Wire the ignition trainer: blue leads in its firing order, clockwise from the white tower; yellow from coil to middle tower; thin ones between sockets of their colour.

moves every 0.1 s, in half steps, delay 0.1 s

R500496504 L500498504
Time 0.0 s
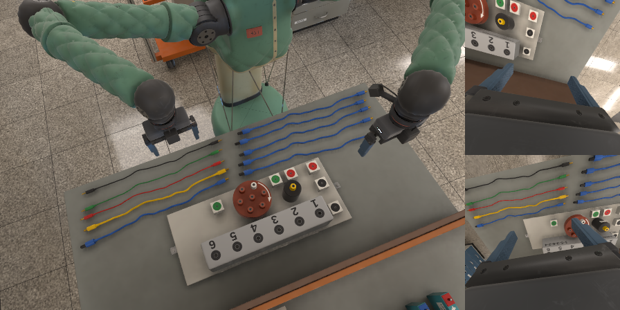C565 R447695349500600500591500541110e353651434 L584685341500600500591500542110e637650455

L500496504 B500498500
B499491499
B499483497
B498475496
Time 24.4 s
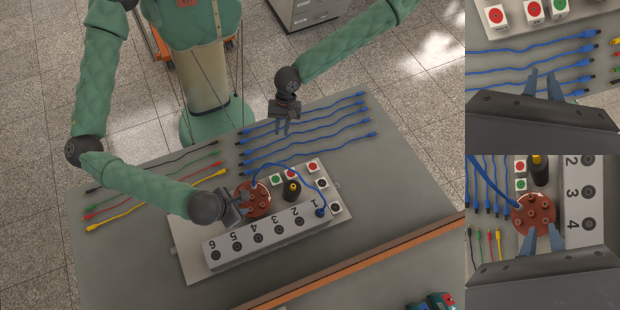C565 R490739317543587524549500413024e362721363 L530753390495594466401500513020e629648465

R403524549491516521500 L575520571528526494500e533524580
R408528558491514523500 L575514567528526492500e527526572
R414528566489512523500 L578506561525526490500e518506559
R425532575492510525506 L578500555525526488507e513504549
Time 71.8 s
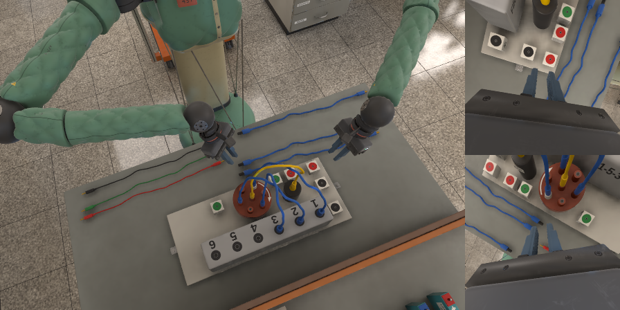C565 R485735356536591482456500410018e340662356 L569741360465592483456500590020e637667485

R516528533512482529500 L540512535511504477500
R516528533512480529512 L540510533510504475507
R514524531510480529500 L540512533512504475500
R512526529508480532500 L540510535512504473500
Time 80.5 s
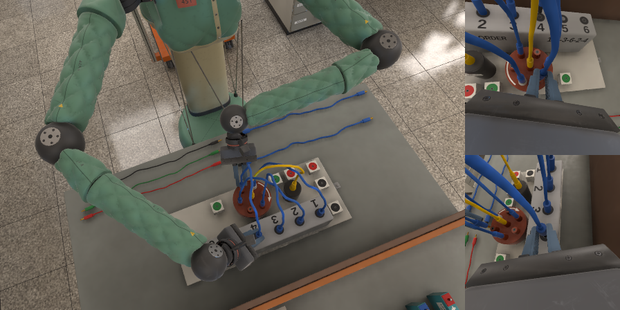C565 R505735294558570542559500419016e372676347 L492740334507570429401500490013e600688428

hold
R500504502 L500506504
R502512502 L500514504
R502516504 L500516502
R502514504 L500514502
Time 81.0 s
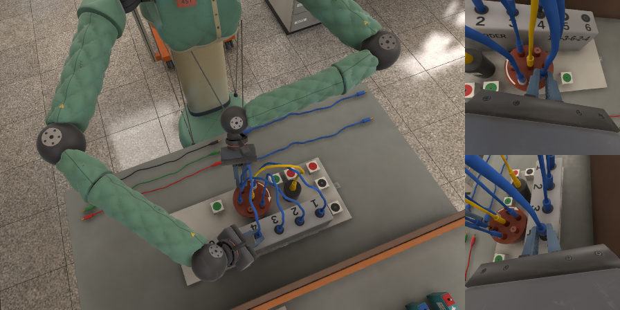C565 R505737294558570542559500419016e372677347 L492742335507570429401500490013e600689428

R500510504 L500510504
R500508504 L502510504
hold
hold
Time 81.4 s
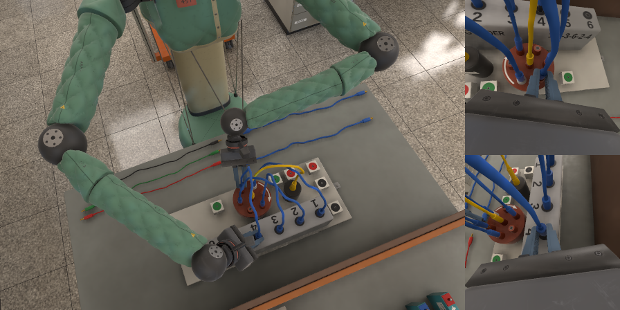C565 R505739294558570542559499419016e372679348 L491744335507569428401500490013e600691429

hold
R502510504 L502506504
R502520504 L500512504
R502528504 L500516502e492508495
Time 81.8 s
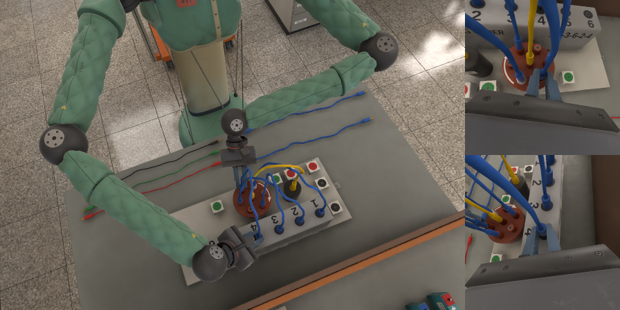C565 R505740294558569542559500419016e373679348 L491745335507569428401500490013e600692429

R502534504 L500520502e492508495
R502534504 L500522502e492512497
R502542506 L500524502e494514498
R502542506
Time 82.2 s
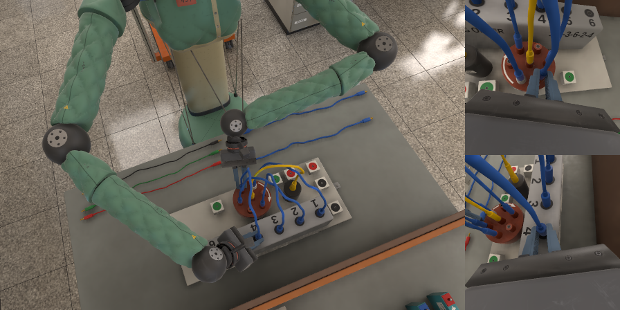C565 R505742294559568543559499419016e374681348 L491746335508568427401500490013e599692428

hold
L502524502506500502500
hold
hold
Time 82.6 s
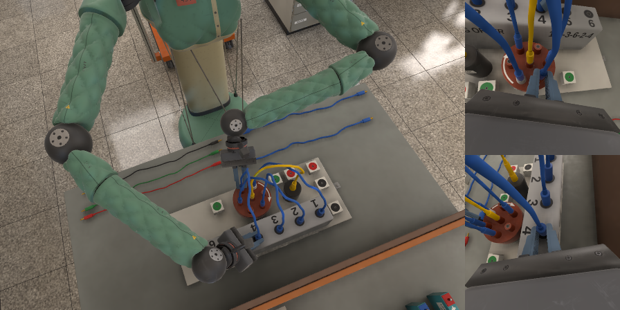C565 R505743294559568543559499419016e375683348 L491746335508568427401500490013e599693428

R502512506e514494497 L500508502
R502494504 L500496502
R502490504 L500492502
R500488504498500502510 L500490504500500500510
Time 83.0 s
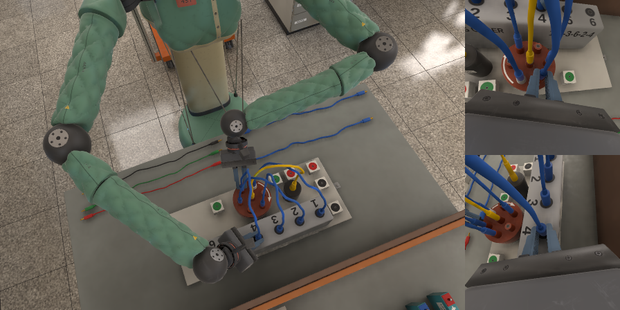C565 R505743294558569543559501419016e375681348 L491746334507570429401500490013e599692428

R500490506496502500508 L500492504498500500507
R500492506 L500494504
hold
R500498504500500500500
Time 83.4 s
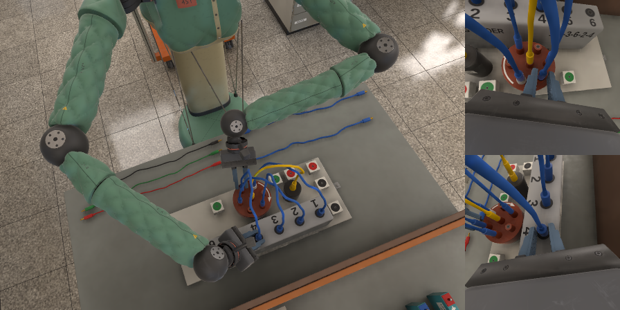C565 R505742294558570542559500419024e373679348 L491746334507570429401500489020e600691428

hold
R502498502
hold
hold
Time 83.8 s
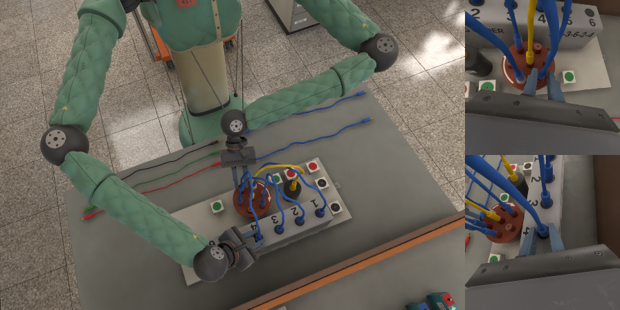C565 R505742294558570542559500419024e373679348 L491746334507570429401500490020e600691428

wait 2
R484478497 L499480522
R465456492498500502500 L503462544502502500500
R442442500494502506500 L513462569506508500500e534476528
R431444517493504511500 L524478589510516499500e553474549
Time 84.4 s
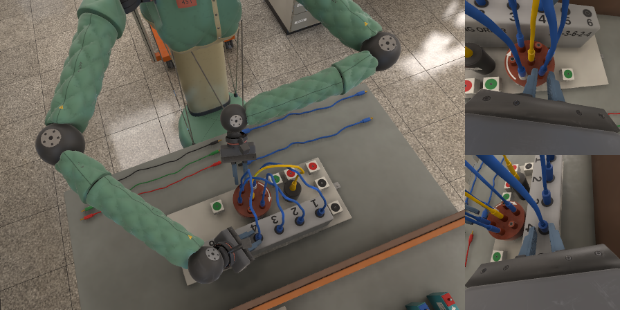C565 R501738292558570542559500419024e370677348 L491742339507570429400500490020e602690430

R426450531489504517500 L539502598514524501500e569480572
R433464543487504521500 L550524593516528501500e572484583
R439472546485506523500 L560536586520532499500
R443478548485508523500 L564540582522534497500
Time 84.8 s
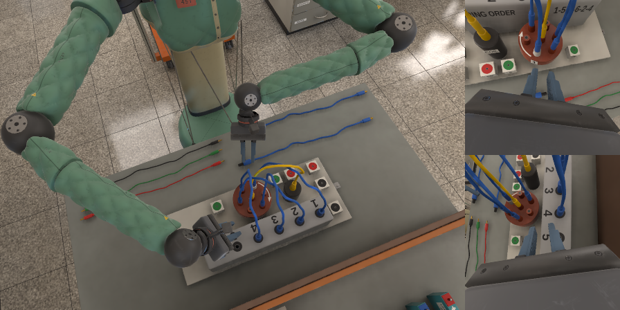C565 R485728298551579534556500417024e354665351 L499742358496576436400500506020e615684444

R447480550486508525500 L565542580522534497500e556478589
R451484553486508525500 L567540578522532495500e550472583
R456486557486508525500e483452509 L569538576522530493500e543468575
R460488563486508527500 L573538573522530493500e537464572
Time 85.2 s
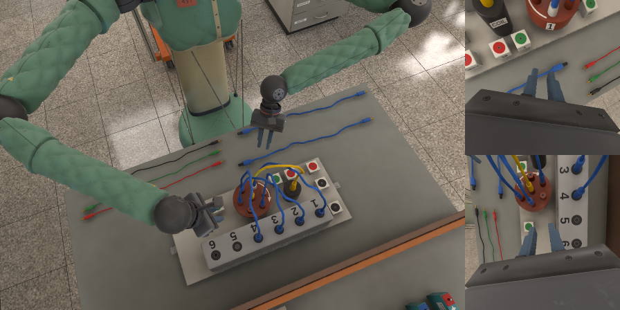C565 R474724308537590521550500414024e341654356 L513750375485586451405501531020e628679464

R464488565486508529500 L579532571521530491500
R466494568486510529500 L585528571523530488500
R473498574488510529500 L587520566523526486500
R477502578488510529506 L592514564523526484507e518470555
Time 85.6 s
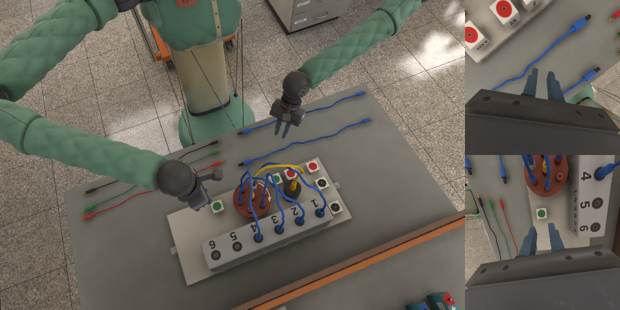C565 R465723322519598509544499410024e337644359 L530758391482593469414500552020e636672482

R483508583488512529500 L600506562525524480500e515464549
R493512583490512529500 L600500558525522478500e513470543
R502518584490510531500e575474475 L604494551525522478500e510474537
R509524582490510531500e590472472 L607488545524520476500e506478532
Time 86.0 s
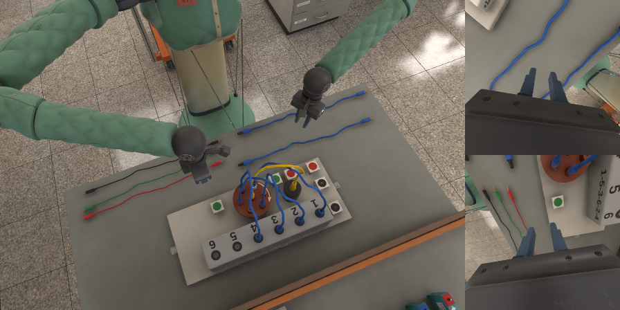C565 R462725340498600499536500407030e342637358 L551760404490599489425500566027e640665496

R521524575490508529500 L607484537524516474500e503480520
R529530570492506531500 L604484529524516472500e500482506
R538534562492506531500 L602484521522516470500e500482498
R548540553492504529500 L599484513522516470500e497484486
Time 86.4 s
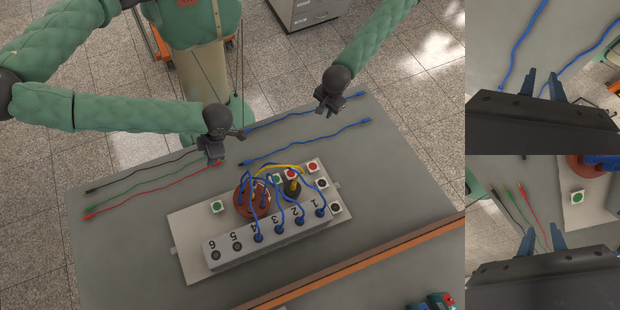C565 R466731356475596492530500405030e363630352 L574758413507599507435499576027e642660504

R555540540492500527500 L593484508522516468500e496486476
R558542532492496527500 L588486500520516469500e494488466
R562544524492496525500 L580490497518516469500e491486456
R561546520492496525500 L574492491518516467500
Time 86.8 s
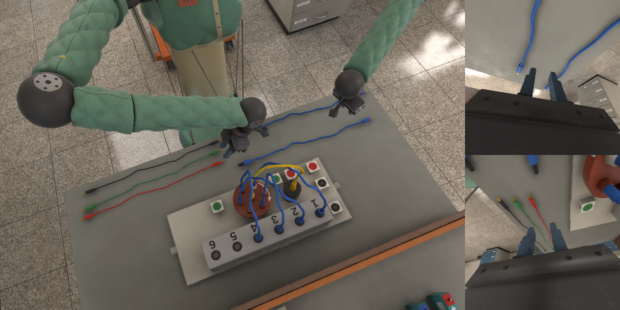C565 R478740365454588486530500405030e395632348 L596756415529593520445499583027e641657503

R559548514491494523500 L563498490516518467500
R553548509493496520500 L553504488514518467500
R538542505495498516500 L537506490512516471500
R526536504495498514500 L524508492508514475500
